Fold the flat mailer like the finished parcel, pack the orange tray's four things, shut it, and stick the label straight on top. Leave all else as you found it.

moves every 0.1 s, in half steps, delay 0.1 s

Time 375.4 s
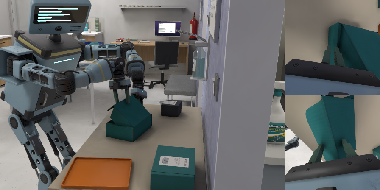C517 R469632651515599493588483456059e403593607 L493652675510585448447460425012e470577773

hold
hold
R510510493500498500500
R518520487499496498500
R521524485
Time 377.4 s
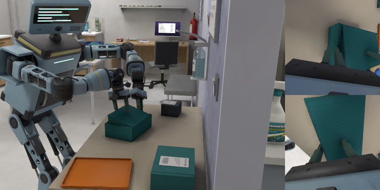C517 R467647651510599496590489458057e401600606 L493652674509584447447459426012e470577773

R480524510509498523500
R490524507
R495520504
R498516501
R500508500501500502500
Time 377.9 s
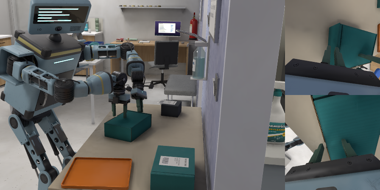C517 R464652652501600500591499458056e401603608 L493652674509584447447459426012e470578773

hold
hold
R500508500
R500510500
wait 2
R500488500 L500490503
R500464500 L500466503
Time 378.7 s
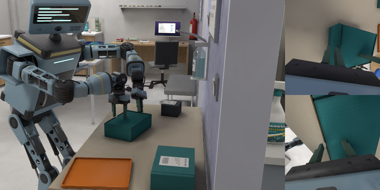C517 R464652652501600500591499458057e401603608 L493652674509584447447459425012e470577773

R502430499501502502500 L501430502502502499500
R499414496501508502500 L502414509505504496500e494456512
R500432480503524500500 L508430528512516486500e492454516
R503460463507540502500 L517458547519528479500
R506480454508552504500e488490477 L524478559524536472500
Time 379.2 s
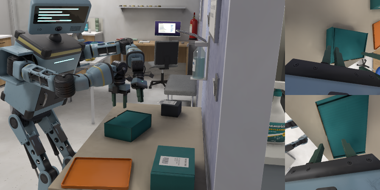C517 R465635649500600502585501447056e402595605 L494635679511587452438469428012e468567778

R506488451507558502500 L526482565526540468500
R505490449507560502500 L526486570529542469500
R505492449510560503500 L528486569529542469500
R508492450510560503500 L527486567528542467500e485480531
R507492448508560504500 L527486567528542467500e483480535
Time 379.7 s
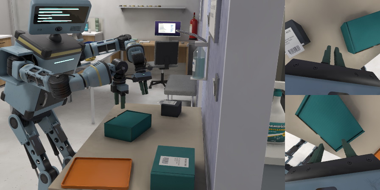C517 R466631635500599510543509410056e397595599 L502630697524592469411508455012e465563787

R507492448507560502500 L528484566528540467500e483488537
R507492448507560502500 L530484568528540467500e481492539
R507492448508560501500 L530486568528542467500
R508486447508560501500 L527480564528542467500
R508492450508560504500 L527482564528540467500e476518552
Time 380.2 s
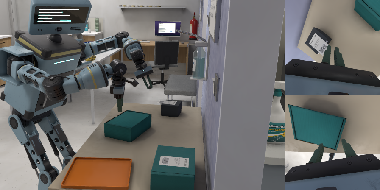C517 R468628621506598517487517402056e393595593 L510625716543588480410544499012e459561799

R507494452507556502500e487492485 L527484560528538470500e475524551
R506496471504534502500 L517492537517524483500
hold
R500502500500502500500 L500502500
hold
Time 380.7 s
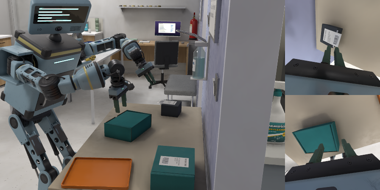C517 R470627613509598518456521413056e391594591 L514622726554582482422557526012e455564807

hold
L504526502494500482518
L507552502488500464500
L505562504488500459500
R500500500 L504558502488500459500e496566515
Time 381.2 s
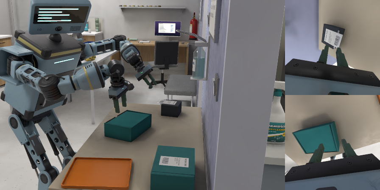C517 R470627613509598518455521413056e391594591 L515630726567571478433571522030e455572810

L504556502486500458500e495578514
L504556505486500458500
L505554504486502458500
L508554501486502458500
L516540495488502467500
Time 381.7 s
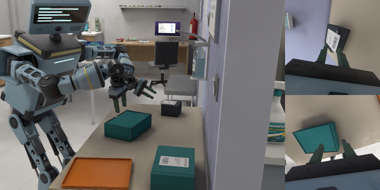C517 R470627613509598518455521413056e391594591 L516646727588537471465593512030e455590809

L529526489492502479500
L539512486496500488500
L541506485500500493500
L530502490499500496500
hold
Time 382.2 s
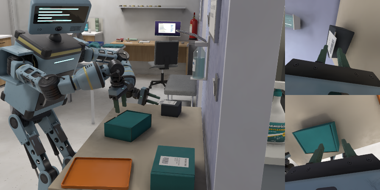C517 R470627613509598518455521413056e391594591 L525651724593521469480598507030e458596803

hold
hold
L500500500500500500470
hold
hold
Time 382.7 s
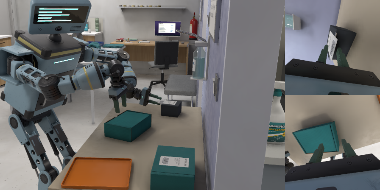C517 R470627613509598518455521413056e391594591 L526651724593520469480598506013e458596803

hold
hold
hold
hold
L498498501
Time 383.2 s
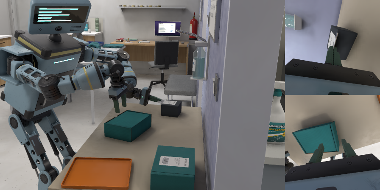C517 R470627613509598518455521413056e391594591 L526650724593519469481598506000e458596803

L498490501e501486504
L498478501
L498466501
L497458500
L502450499
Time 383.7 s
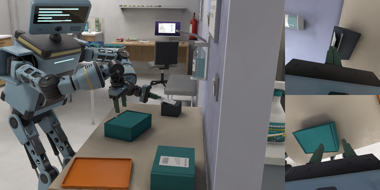C517 R470627613509598518455521413056e391594591 L526644725593521469480598506000e458592805

L502440499
L500442500
L500462500e495480511
Le502490499
hold
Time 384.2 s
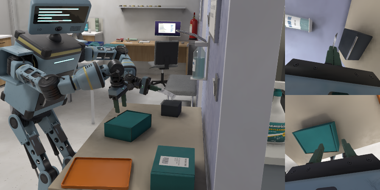C517 R470627613509598518455521413056e391594591 L526632724593520469481598506000e456587808

hold
R505502506500500500460 L469502458500502500500
R511506515500500500460 L438504416500504500500
R513510515500500500460 L425506398500506500500e540512429
R514510512500500500467 L427504400500506500500e538512417
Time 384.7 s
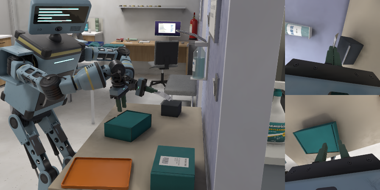C517 R472628615509598518455521413019e393595593 L515633710592521467481598507000e462589798

R513508515 L427504400500506500500e535518412
R512508516 L428506402500506500500e529524404
R512508516 L428504402500506500500e524524401
R513508515 L428504402500506500500e516526397
R513510515 L427504400500506500500e508528392
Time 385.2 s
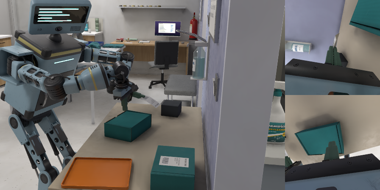C517 R475631619509598518455520413000e396595597 L495634682590521462481598508000e469595772

R513506515 L428504402500506500500e500526391
R512508513 L428506402500506500500e491526390
R513508515 L428504402500506500500e484526390
R513508515 L428504402500506500500e475524392
R512508513 L432504411e469522404
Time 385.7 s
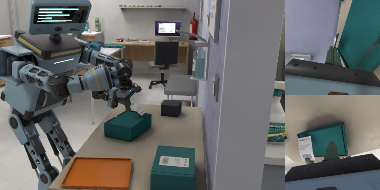C517 R479633623509598518455520413000e399595601 L475636655588521457481598509000e466603741

R507504510 L457502445500502500500e477512442
L487502482500502500500
hold
L501500502
R500500500 L500502500
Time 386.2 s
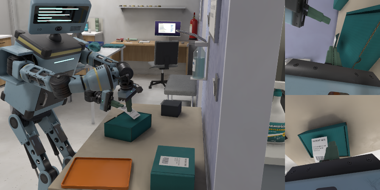C517 R480634625509598518455520413000e400595602 L469636648587521456481598510000e463604734

R505504511 L498518501
R511508522 L497534502
R515512527 L497536502
R515512527 L497530502
R513512528 L494530502
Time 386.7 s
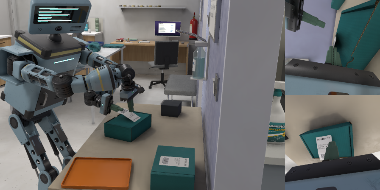C517 R483636630509598518455521413000e403595607 L468643648587521456481598510000e462609734

R513510525 L494526502
R509506516 L497516502
hold
hold
hold
R506534528
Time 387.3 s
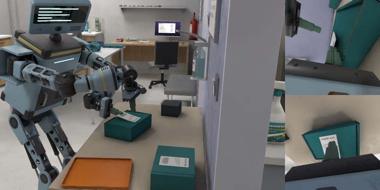C517 R484637633509598518455521413000e404595610 L468647649587521456481598509000e461611734

R509564553
R506564542
R503542515
R500528500
R500516500
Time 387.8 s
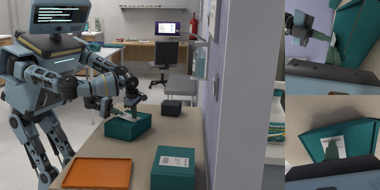C517 R486650641509598518455520413000e405602615 L468647649587521456481598509000e461611734

R500508500
hold
hold
L500500500500500500510
hold
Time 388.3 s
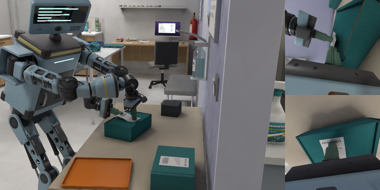C517 R486651641510598518455521413000e405602615 L468647649587521456481598509000e461611734

hold
hold
L497500502e502494496
L489500505
L478498514
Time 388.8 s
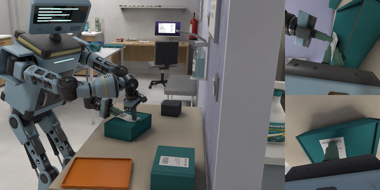C517 R486651641510598518455521413000e405602615 L467647649587521456482598509010e461610733

L471496524501500502500
L475490541503500508500
L489478563507500512500
L507468584509500518500e532466574
L518464596512500523500e535452596
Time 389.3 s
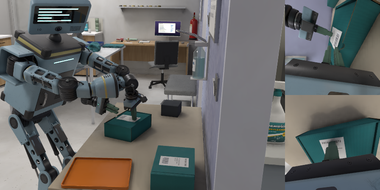C517 R486651641510598518455521413000e405602615 L462643661585529456475596513010e465607744

L523460602513498525500e530448612
L525458605512498526500e518446623
L519468580510500520500
L508484538505500511500
hold
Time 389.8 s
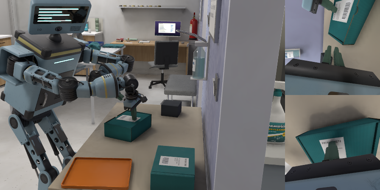C517 R486651641510598518455520413000e405602615 L467633686577550460456587523010e469596770

hold
hold
hold
hold
L504502499
hold
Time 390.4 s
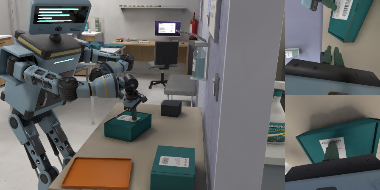C517 R486651641510598518455521413000e405602615 L467633686577550461455586523010e469596770

hold
hold
R500490500
R495476504
R472476516e482502469
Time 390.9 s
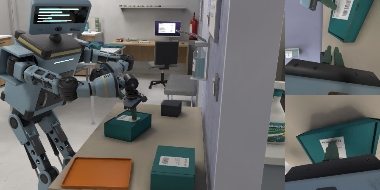C517 R486648641510598518455521413000e405602615 L467634686577550461455586523010e469596770

R447492526e471518454
R459508518
R485518506
R500520503
R500520500
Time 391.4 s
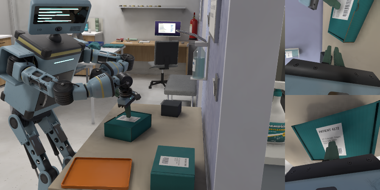C517 R478650645509598518455521413000e401606608 L467633686577550461455586523010e469596770

R500512500
R499502498
R500488500
R494474502
R467476516
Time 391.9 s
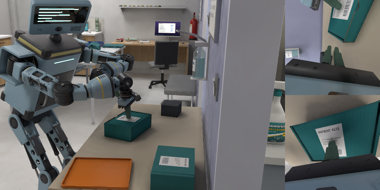C517 R477648646509598518455521413000e401605608 L467634686577550461455586523010e469596770

R444492529
R458508521
R488516507
R500522500
R500522500
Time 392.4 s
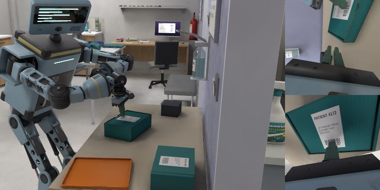C517 R469650649509598518455521413000e397610604 L467633686577550461455586523010e469596770

R500514500
hold
hold
hold
R500480500
R499454498
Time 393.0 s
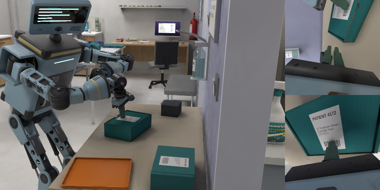C517 R469651649509598518455520413000e397610604 L467633686577550461455586523010e469596770

R489434488e499468481
R475430473e487466465 L500500500
R456442450
R440460435
R434468427
